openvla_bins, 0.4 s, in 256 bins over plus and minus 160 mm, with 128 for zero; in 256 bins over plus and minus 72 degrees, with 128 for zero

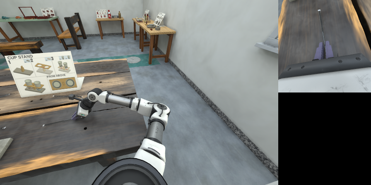R -401 153 626, -72 63 30, -28 -66 70, 9. Base. Camera 557, 0 -73 -69

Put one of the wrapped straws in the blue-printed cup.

128 104 106 128 128 128 0 128 128 128
